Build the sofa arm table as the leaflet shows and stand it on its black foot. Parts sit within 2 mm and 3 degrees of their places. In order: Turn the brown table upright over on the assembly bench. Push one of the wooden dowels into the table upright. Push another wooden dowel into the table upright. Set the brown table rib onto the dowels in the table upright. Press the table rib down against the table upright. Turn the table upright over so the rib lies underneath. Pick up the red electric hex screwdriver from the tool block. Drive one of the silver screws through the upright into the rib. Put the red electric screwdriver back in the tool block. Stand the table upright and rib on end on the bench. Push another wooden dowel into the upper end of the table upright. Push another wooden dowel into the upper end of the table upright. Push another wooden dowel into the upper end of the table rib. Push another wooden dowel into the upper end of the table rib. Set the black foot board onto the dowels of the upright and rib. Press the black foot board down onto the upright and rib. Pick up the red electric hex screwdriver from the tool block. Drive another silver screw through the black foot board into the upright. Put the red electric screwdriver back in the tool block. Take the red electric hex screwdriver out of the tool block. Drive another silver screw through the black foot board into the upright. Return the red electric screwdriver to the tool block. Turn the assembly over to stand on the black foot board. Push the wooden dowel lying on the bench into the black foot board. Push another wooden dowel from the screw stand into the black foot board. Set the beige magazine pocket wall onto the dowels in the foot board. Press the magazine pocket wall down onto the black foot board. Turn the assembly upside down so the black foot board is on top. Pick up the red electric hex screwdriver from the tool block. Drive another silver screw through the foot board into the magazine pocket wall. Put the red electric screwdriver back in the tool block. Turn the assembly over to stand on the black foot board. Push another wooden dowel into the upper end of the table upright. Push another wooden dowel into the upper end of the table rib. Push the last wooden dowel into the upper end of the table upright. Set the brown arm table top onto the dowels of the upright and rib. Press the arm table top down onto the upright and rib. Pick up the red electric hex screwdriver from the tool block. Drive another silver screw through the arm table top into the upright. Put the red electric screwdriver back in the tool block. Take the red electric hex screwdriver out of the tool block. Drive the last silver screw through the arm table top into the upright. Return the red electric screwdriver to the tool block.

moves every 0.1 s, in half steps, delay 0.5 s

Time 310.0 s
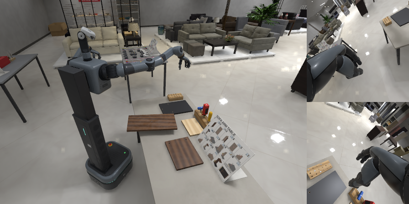C533 R569645640501600498579500561072t517502624i528591625m506591624r483591621e489609562 L331642691501600500419501441011t517467624i525440625m506439625r486440621e275652621

B464500482
B454501476
R494488482 L493492484 B445501471
B440501469
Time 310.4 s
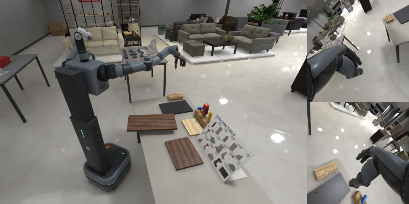C533 R562645645501600498576500565072t517502624i528591625m506591624r483591621e485609563 L322642684500600500422501437011t517467624i525440625m506439625r486440621e268652611

B437502469
B439502468
B442502471
B448501476
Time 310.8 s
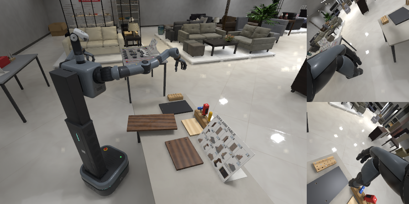C533 R561646624501600497579501562072t517502624i528591625m506591624r483591621e479609544 L323643674500600500419500441011t517467624i525440625m506439625r486440621e265652603

B456501480
B468501484
R502504509 L503504507 B480500490
B493500497
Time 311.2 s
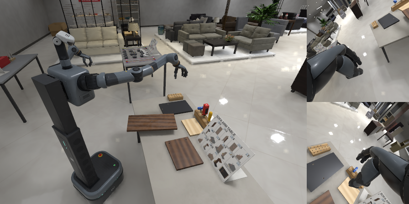C533 R555645579501600498584500554072t517502624i528591625m506591624r483591621e467609509 L322642652500600500414500449011t517467624i525440625m506439625r486440621e259652588

B505500494
B515500483
B523500468
R507504497 B531499456
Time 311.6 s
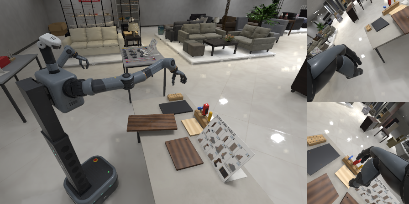C533 R547644547501600499588500548072t517502624i528591625m506591624r483591621e454609482 L320642635500600501411501455011t517467624i525440625m506439625r486440621e253652577

R507504493 L508498499 B538498445
L508500499 B545498437
L508502501500502502500 B549497432
R504504502 B552497428
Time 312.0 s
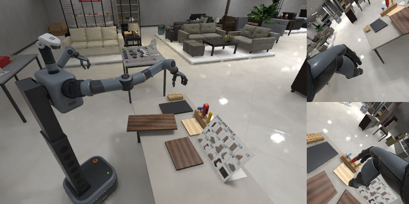C533 R550645544501600498589500546072t517502624i528591625m506591624r483591621e456609482 L325642638501600500410501457011t517467624i525440625m506439625r486440621e257652580

B554497425
L502498496500500500500 B553497426
B550497428
R497498495 B548497432
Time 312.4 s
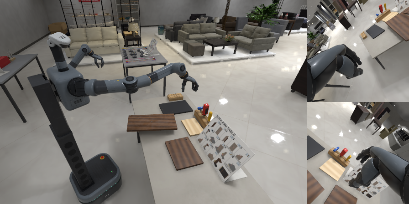C533 R571645514500600498596500528072t517502624i528591625m506591624r483591621e468609469 L368642649500600500403500475011t517467624i525440625m506439625r486440621e294652609

B543497440
L496498499 B536498450
R496498501 L494498500 B529499462
R495494504 B521499473
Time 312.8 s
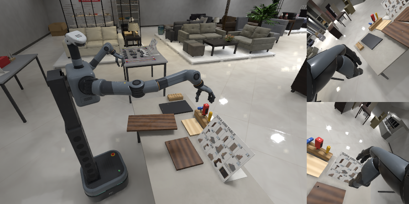C533 R588646480500600498600501509072t517502624i528591625m506591624r483591621e476609458 L415643653500600500400500495011t517467624i525440625m506439625r486440621e329652625

B511499484
R493494503 L490498502
hold
hold
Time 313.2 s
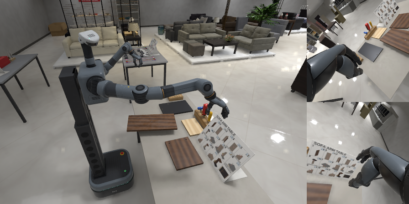C533 R596646444499600498599501489072t517502624i528591625m506591624r483591621e482609444 L460643646499600500401499514011t517467624i525440625m506439625r486440621e369652636

R500498500
hold
hold
hold
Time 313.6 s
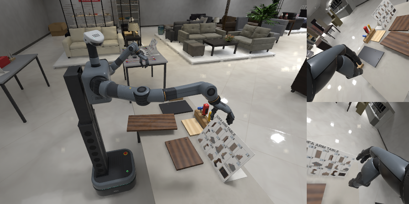C533 R597646435499600498599501484072t517502624i528591625m506591624r483591621e484609440 L471643643500600500402500520011t517467624i525440625m506439625r486440621e381652638

hold
hold
hold
B500500500 E506505
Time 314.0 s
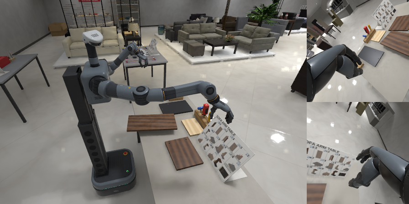C533 R597645435499600498599500484072t517502624i528591625m506591624r483591621e484609441 L471642644500600500402500519011t517467624i525440625m506439625r486440621e381652638

E529522
E561547
E592571
E610585
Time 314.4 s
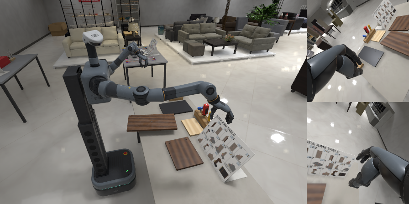C533 R597645435499600498599500484072t517502624i528591625m506591624r483591621e484609441 L471642643500600500402500520011t517467624i525440625m506439625r486440621e381652638

E609585
E589569
E556544
hold
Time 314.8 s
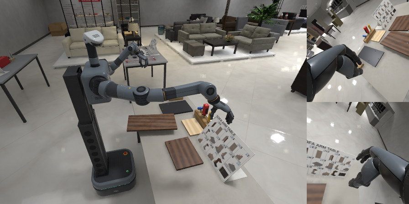C533 R597645435499600498599501484072t517502624i528591625m506591624r483591621e484609441 L471642643500600500402500520011t517467624i525440625m506439625r486440621e381652638

hold
hold
hold
hold
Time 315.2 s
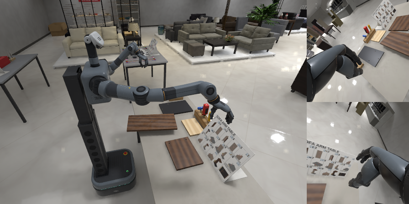C533 R597645435499600498599500484072t517502624i528591625m506591624r483591621e484609441 L471642643500600500402500520011t517467624i525440625m506439625r486440621e381652638

hold
R474528519512508511500t500503500i500497500m500497500r500498500 L510534480487486514500t500502500i500498500m500498500r500498500
R449556538524516521500t500509500i499491500m500492500r501492500 L520568461475474530500t500508500i501492500m500493500r499492500
R440568543528520524500t500512500i499487500m500488500r501489500 L526580454472470535500t500513500i501487500m500487500r499488500
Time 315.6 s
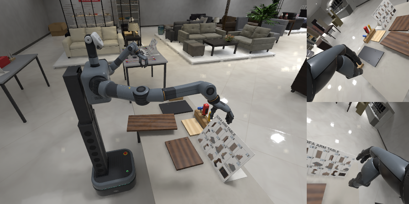C533 R597645435499600498599500484072t517502624i528591625m506591624r483591621e484609441 L471642643500600500402500520011t517467624i525440625m506439625r486440621e381652638

R440568545528520524500t500505500i500497500m500499500r501494500 L526580454472468535500t500515500i501485500m500485500r499485500
R438566544528520524500t501521497i499489499m500494499r501494500 L524580454471468533500r499489500
R437566546529520527500t500502500i500497500m500496500 L522582455471470533500
R435566546529520527500t500501500m500495500e477520473 L521582457471470533500
R438566544528520524500m500498501e474516470 L521582457471468533500
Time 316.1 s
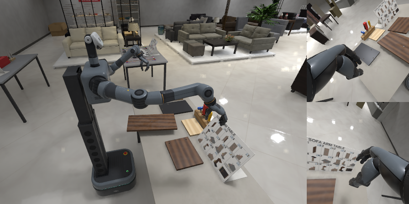C533 R587655442488598512596515476058t517509624i527583625m506584624r484584621e480613433 L474654636484597484401484505024t517473624i525433625m506433625r486433621e383653638

R438568544530520525500 L522582455473468533500
R438570544529520527500 L522580453473470533500
R435570546529520527500 L520582453473470533500
R435570546528520524500 L520584455473468533500
